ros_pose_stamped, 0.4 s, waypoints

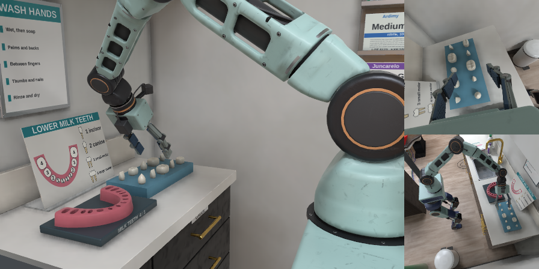R 581 -345 977, -3 -63 -78, -100 4 0, 85. Base. Camera 47 504 1232, 40 -89 -21, -91 -41 -1
pose: {position: {x: 0.5808, y: -0.3448, z: 0.9772}, orientation: {x: 0.652, y: -0.681, z: 0.230, w: 0.241}}
gripper: {position: 0.0845}
base: {forward: 0.0000, left: 0.0000, turn_left: 0.000}

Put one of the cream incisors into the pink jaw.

pose: {position: {x: 0.5838, y: -0.3469, z: 0.9580}, orientation: {x: 0.656, y: -0.678, z: 0.233, w: 0.236}}
gripper: {position: 0.0278}
base: {forward: 0.0000, left: 0.0001, turn_left: 0.000}
